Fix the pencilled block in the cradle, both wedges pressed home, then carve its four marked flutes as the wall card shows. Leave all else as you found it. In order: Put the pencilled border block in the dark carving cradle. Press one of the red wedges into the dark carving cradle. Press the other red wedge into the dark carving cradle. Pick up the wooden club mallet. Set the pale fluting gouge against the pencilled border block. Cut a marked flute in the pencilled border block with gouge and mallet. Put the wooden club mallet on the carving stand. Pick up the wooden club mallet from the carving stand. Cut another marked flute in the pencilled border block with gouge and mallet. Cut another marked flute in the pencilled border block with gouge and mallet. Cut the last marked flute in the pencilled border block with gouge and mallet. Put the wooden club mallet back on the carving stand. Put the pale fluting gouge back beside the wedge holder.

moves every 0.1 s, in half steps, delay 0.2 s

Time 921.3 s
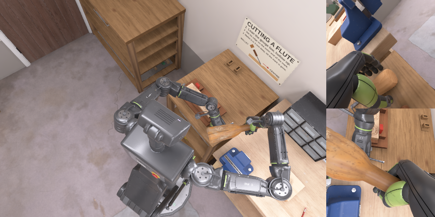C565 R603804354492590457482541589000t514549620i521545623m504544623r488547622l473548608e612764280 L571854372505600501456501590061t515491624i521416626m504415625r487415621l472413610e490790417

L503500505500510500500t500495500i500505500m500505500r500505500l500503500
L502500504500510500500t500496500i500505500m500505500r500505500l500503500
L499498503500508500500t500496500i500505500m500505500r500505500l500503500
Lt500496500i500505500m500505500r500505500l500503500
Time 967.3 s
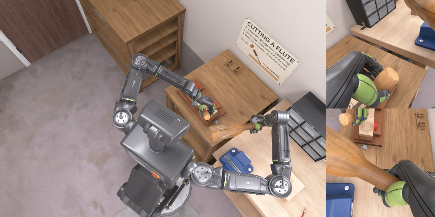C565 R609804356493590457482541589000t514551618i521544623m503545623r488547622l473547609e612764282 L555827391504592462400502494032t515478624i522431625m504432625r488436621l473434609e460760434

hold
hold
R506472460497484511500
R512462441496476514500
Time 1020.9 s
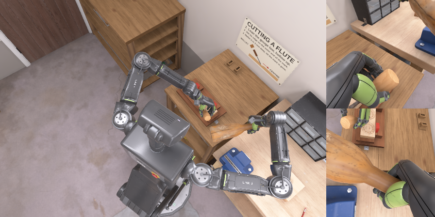C565 R606805356492590458483541590000t514546620i521543623m504544623r488547622l473547608e612762281 L555826389503589455401497488032t511480624i520433626m504433625r488436621l473438609e463754433

L496500500
L497504499
hold
L497500499
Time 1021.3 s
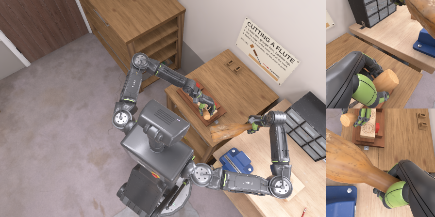C565 R606805356492590457483541590000t514546620i521543623m504544623r488547622l473547608e612762281 L555825390503589454400499492032t511480624i520433626m504433625r488436621l473438609e461758434

hold
hold
hold
hold
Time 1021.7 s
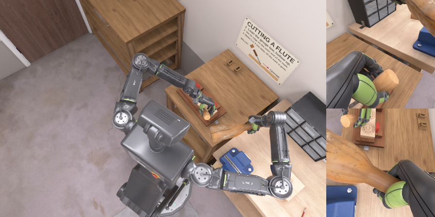C565 R606805356492590458483541590000t514546620i521543623m504544623r488547622l473547608e612762281 L555826390503589454400499492032t511480624i520433626m504433625r488436621l473438609e461758434

hold
L496498502
L496498505
hold
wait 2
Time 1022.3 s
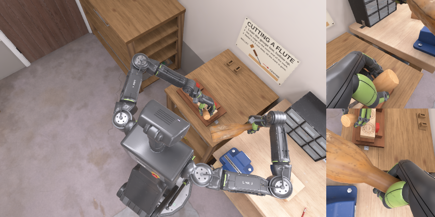C565 R606805356492590458483541590000t514546620i521543623m504544623r488547622l473547608e612762281 L555826391503589454400499492032t511480624i520433626m504433625r488436621l473438609e461759434

L494492497
L492490498
L492494498
L494502497e506498499
hold
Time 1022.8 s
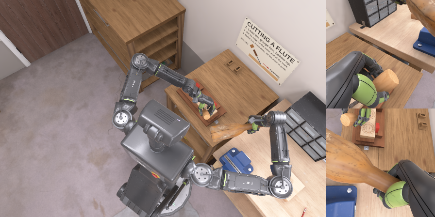C565 R606805356492590457483541590000t514546620i521543623m504544623r488547622l473547608e612762281 L554825391503589454400499492032t511480624i520433626m504433625r488436621l473438609e460758434

L497500499
hold
hold
R485522544504522495500
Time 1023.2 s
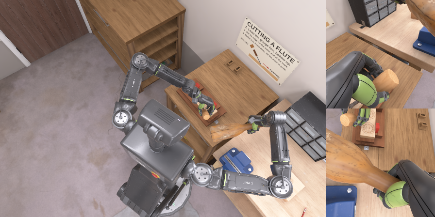C565 R606805356492590457483541590000t514546620i521543623m504544623r488547622l473547608e612762280 L554826391503589454400499492032t510480624i520433626m504433625r488436621l473438609e460758434

R478554589509544486500 L496498497
R477572617511552483500
R483556600511540487500
R495480482499496507500t514535477i496469477
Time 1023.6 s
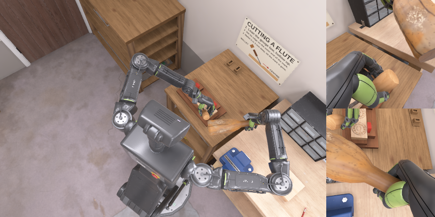C565 R604811365491592461499539592000t514546620i521543623m504544623r488547622l473547608e612763286 L554826390503589454400499492032t511480624i520433626m504433625r488436621l473438609e460758434

R510404363489458526500t515537476i496472479 Lt513459486i500519493m501510496r500506498
R510404358492460523500t514535477i496470478
R500450428499478514500t514535478i496469477
R498484488
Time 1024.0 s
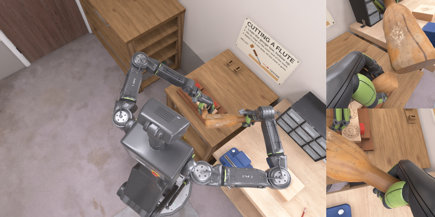C565 R604810364490591459497541591000t514546620i521543623m504544623r488547622l473547608e612763284 L554827391503589454400499492032t506481624i520435626m504434625r488434621l473438609e460757434

Lt508460486i500522492
hold
hold
hold
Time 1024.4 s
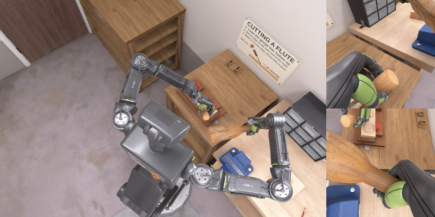C565 R605804354491590458486541590000t514546620i521543623m504544623r488547622l473547608e612762279 L554826390503589454400499492032t509481624i520434626m505433625r487435621l473438609e460758434

L496496493502500499500
L495496496
R496494502498500505500 L494492497
L494492497
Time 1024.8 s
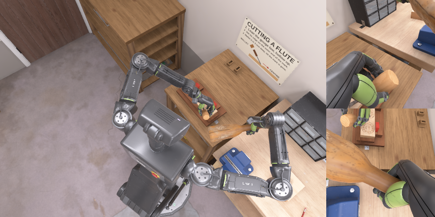C565 R605804354491590457487541590000t514546620i521543623m504544623r488547622l473547608e611762278 L554826390503589454400499492032t509481624i520434626m505433625r487435621l473438609e461757434

L494498497
L495504496
hold
L496498497t509460486
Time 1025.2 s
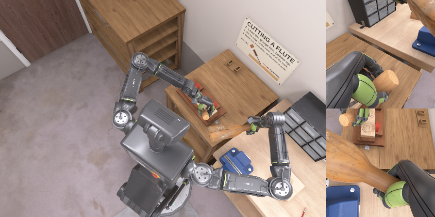C565 R605804355490590457487542590000t514546620i521543623m504544623r488547622l473547608e612762279 L554826390504589454400500492032t509481624i520434626m505433625r487435621l473438609e460756434

hold
hold
L496492502
L495490503
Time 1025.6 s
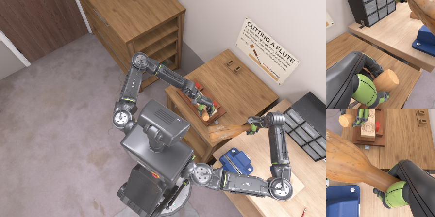C565 R605804354490590457487542590000t514546620i521543623m504544623r488547622l473547608e611762279 L554826389503589454400500492032t511481624i520433626m505433625r487436620l473438609e460757434

L495496503
L496502500
hold
L497500499
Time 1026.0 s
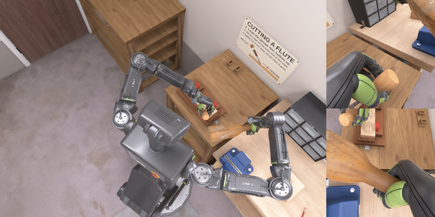C565 R605804355490590457487542590000t514546620i521543623m504544623r488547622l473547608e612762279 L553826390503589454400500492032t512481624i520433626m505433625r487436620l473438609e460757434

hold
Lt506460486
L497496499
L500492500
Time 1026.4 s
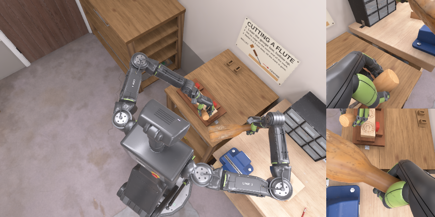C565 R605804355490590457487542590000t514546620i521543623m504544623r488547622l473547608e612762279 L553826390503589454400500492032t511481624i520433626m505433625r487436620l473438609e460757434

L505488502
L505494502
L502504499
L497506499
hold
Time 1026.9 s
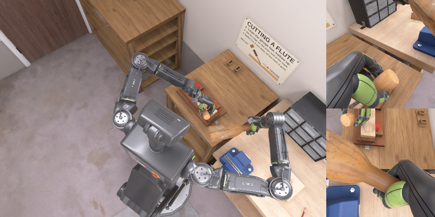C565 R605804355490590457487542590000t514546620i521543623m504544623r488547622l473547608e612762279 L555825391504589454400500492032t511481624i520433626m505433625r487436620l473438609e460757434

hold
hold
R500528550507516496500e504500529 Lt505460486r501503499
R501562604516532487500e508508561 L496498497
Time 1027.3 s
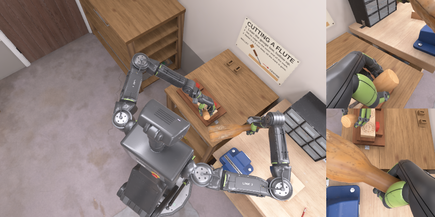C565 R605804355490590457487542590000t514546620i521543623m504544623r488547622l473547608e612762279 L555826391503589454400500492032t511481624i520433626m505433625r487436620l473438609e461758434

R496574627516540483500e507512585
R488558604511534487500 L498500501
R498482483501494506500
R513408364490458524500t515537476i496472479 Lt514459486
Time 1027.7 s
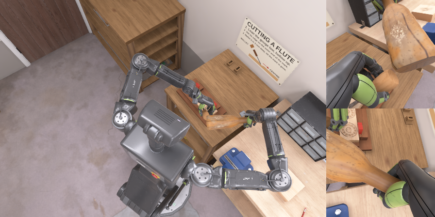C565 R605816372492593465507535593000t514546620i521543623m504544623r488547622l473547608e613763290 L555827391503589455400499492032t509481624i520434626m505433625r488435621l473438609e461758434

R514406356490460524500t514535477i496470478
R501450427497478515500i496469477
hold
hold
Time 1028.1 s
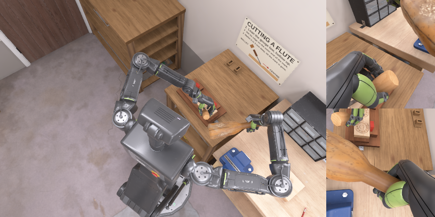C565 R606806356492591459486540591000t514546620i521543623m504544623r488547622l473547608e611762279 L555827390503589454400500492032t510481624i520434626m505433625r488435621l473438609e461758434

hold
hold
hold
hold
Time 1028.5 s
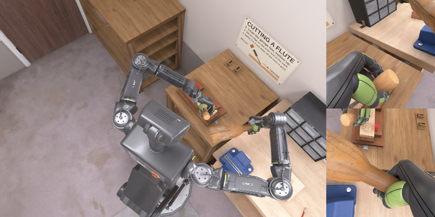C565 R607805356492591459484540590000t514546620i521543623m504544623r488547622l473547608e611762279 L555827391504589454400500491032t511481624i520433626m505433625r488435620l473438609e461758434

L497496495
L497496495
R496494502
hold
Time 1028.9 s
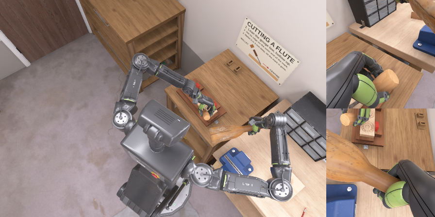C565 R607805355492591459484540590000t514546620i521543623m504544623r488547622l473547608e611762278 L555827390503589454400500492032t511481624i520433626m505433625r488435620l473438609e461758434

hold
Lt506460486
hold
L495494498
L493488499
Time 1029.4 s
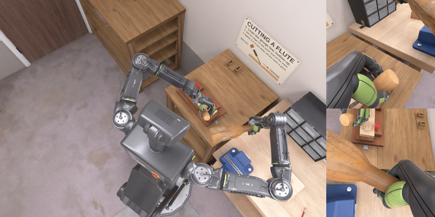C565 R607805355492591459484540590000t514546620i521543623m504544623r488547622l473547608e611762278 L555826390503589454400500492032t511481624i520433626m505433625r488435620l473438609e461758434

L493492499
L495502498
L497506499
L497502499
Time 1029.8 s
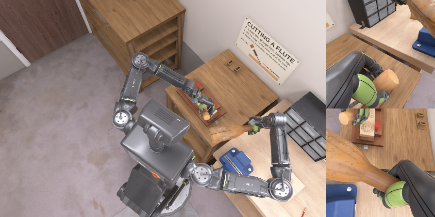C565 R607805355492591459484540590000t514546620i521543623m504544623r488547622l473547608e611762278 L554826390504589454400500492032t511481624i520433626m505433625r488435620l473438609e461757434

hold
hold
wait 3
L497498504
L496498505
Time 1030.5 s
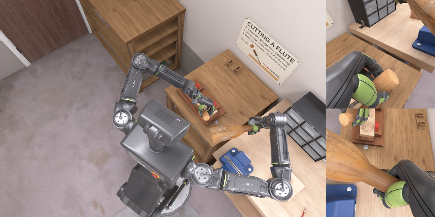C565 R607805355492591459484540590000t514546620i521543623m504544623r488547622l473547608e611762278 L554826390503589454400500492032t511481624i520433626m505433625r488435620l473438609e461758434

hold
hold
hold
hold
L495496498
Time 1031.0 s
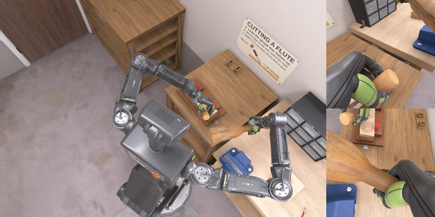C565 R607805355492591459484540590000t514546620i521543623m504544623r488547622l473547608e611762278 L554827390503589454400500492032t511481624i520433626m505433625r488435620l473438609e460758434

hold
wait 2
R488524550505520497500 L497498499
R482556598509540488500 L496500497e508498498
R480572622510548485500 Le508498498
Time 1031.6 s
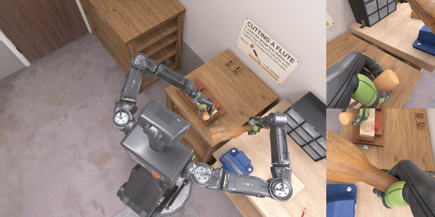C565 R607805355492591459484540590000t514546620i521543623m504544623r488547622l473547608e611762278 L554826390503589454400500492032t511481624i520433626m505433625r488435620l473438609e460758434

R484556602512538489500
R496482484501496506500
R511408365490458524500t515537476i496473480 Lt515459486r500505499
R511408356490460524500t514535477i496471478
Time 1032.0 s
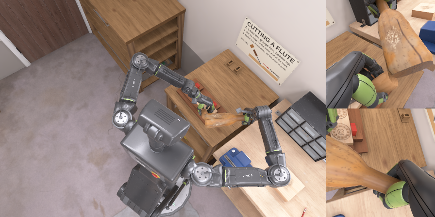C565 R604819376492594466512534593000t513545620i520541622m504544623r488547622l472548609e613765293 L554828392503589455400499491032t505481624i520435626m505433625r488433621l473438609e460758434

R500450425497478515500t514534478i496471479
R497484486t514535478i496470478 Lt507460485m499510496
R498494508e500492504
Lt505460486i500524491r500503499
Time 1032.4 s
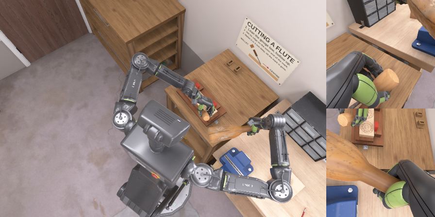C565 R606805353491591460486539591000t514546620i521543623m504544623r488547622l473547608e611763277 L554826389503589455400500492032t513480624i520433626m505433625r488436621l473438609e461757434

hold
hold
R496492493
L497498495t504461486
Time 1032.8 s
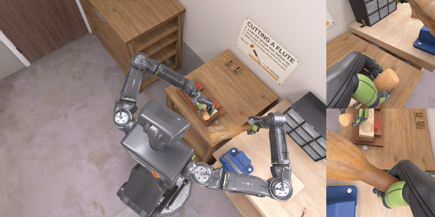C565 R606805355492591459486540591000t514546620i521543623m504545624r488547622l473547608e611762278 L554827391503589454400499491032t513480624i521432626m504433625r488436620l473438609e460758434

L497498495
hold
hold
hold
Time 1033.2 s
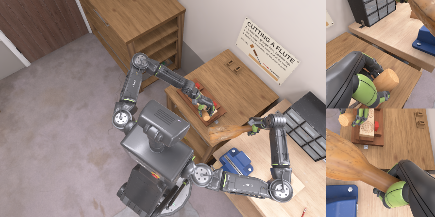C565 R606805354492591459486540591000t514546620i521543623m504545624r488547622l473547608e611762277 L554827389503589454400500492032t512480624i521433626m504433625r487436620l473438609e461757434

hold
L499492498t503461486m501511496
L500488500
L501494502
L499504503
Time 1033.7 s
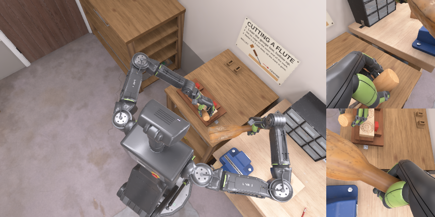C565 R606805354492591459486540591000t514546620i521543623m504545624r488547622l473547608e611762277 L554826389503589454400499492032t512480624i521433626m504433625r487436621l473438609e461757434

hold
hold
hold
hold
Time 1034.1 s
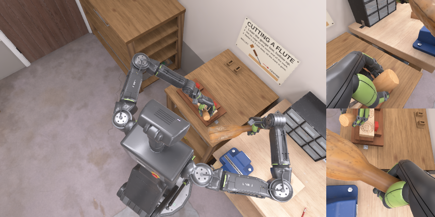C565 R606805354492591459486540591000t514546620i521543623m504545624r488547622l473547608e611762277 L555827390503589454400499492032t511480624i521433626m505433625r487435621l473438609e461758434

hold
L496498502
L495498503
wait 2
L492494498
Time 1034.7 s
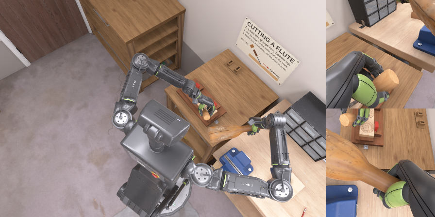C565 R606805354492591459486540591000t514546620i521543623m504545624r488547622l473547608e611762277 L555827390503589454400500492032t511480624i521433626m505433625r487435621l473438609e461758434

L489490497
L491494496
L494502497
L495504498
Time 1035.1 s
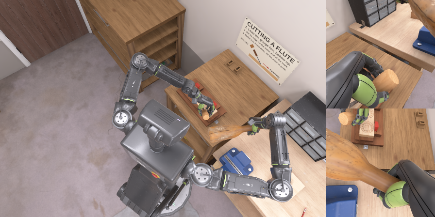C565 R606805354492591459486540591000t514546620i521543623m504545624r488547622l473547608e611762277 L554826390503589454400500492032t510480624i521433626m505433625r487435621l473438609e460757434

hold
hold
hold
L497492499
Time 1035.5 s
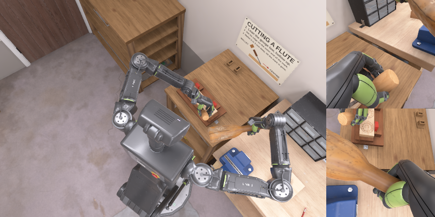C565 R606805354492591459486540591000t514546620i521543623m504545624r488547622l473547608e611762277 L553827390503589454400500492032t510480624i521433626m505433625r487435621l473438609e460758434

L497490499
L496494497
L496502497
L496504497
hold
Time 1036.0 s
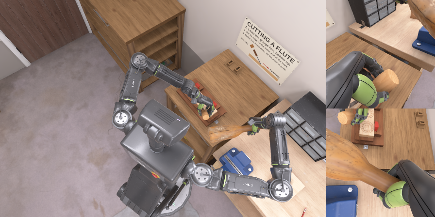C565 R606805354492591459486540591000t514546620i521543623m504545624r488547622l473547608e611762277 L553826390503589454400500492032t510480624i521433626m505433625r487435621l473438609e459757434

hold
hold
L496492500
L496490500
L497494499
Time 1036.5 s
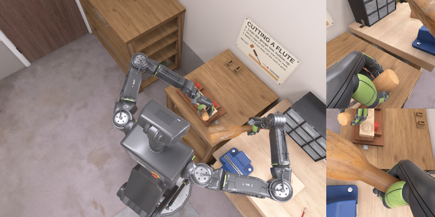C565 R606805354492591459486540591000t514546620i521543623m504545624r488547622l473547608e611762277 L553827390503589454400500492032t510480624i521433626m505433625r487435621l473438609e460758434

L496502497t506461487r501505499e508498498
L496504497
hold
hold
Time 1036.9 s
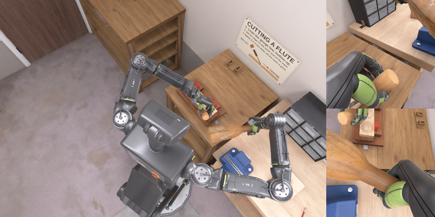C565 R606805354492591459486540591000t514546620i521543623m504545624r488547622l473547608e611762277 L553826390503589454400499492032t510480624i521433626m505433625r487435621l473438609e460757434

hold
L497492499
L498488501
L498494501
L497502499
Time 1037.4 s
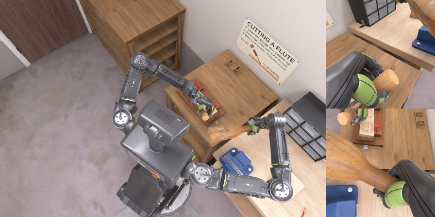C565 R606805354492591459486540591000t514546620i521543623m504545624r488547622l473547608e611761277 L553826390503589454400499492032t511480624i521433626m505433625r488435621l473438609e460757434

L497504499
hold
hold
hold
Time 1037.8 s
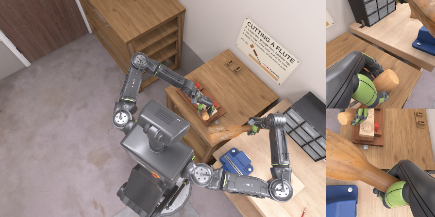C565 R606805354492591459486540591000t514546620i521543623m504545624r488547622l473547608e611761277 L553827390503589454400500492032t511480624i521433626m505433625r488435621l473438609e460757434

R490522544504520498500 L496498497
R483552591510540490500 L496500497
R482568619512548484500
R486556601511540487500
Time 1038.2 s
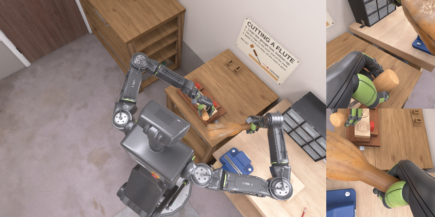C565 R605809360491592462496538592000t514546620i521543623m504545624r488547622l473547608e612762279 L553827390503589455400500492032t511480624i521433626m505433625r488435621l473438609e460757434

R497484486499496507500 Lt508460486r501505498
R509410368491458525500t515537476i496473480 Lt514459486i499520493
R510406358492458523500t514535477i496471478
R499450426497478515500i496470479
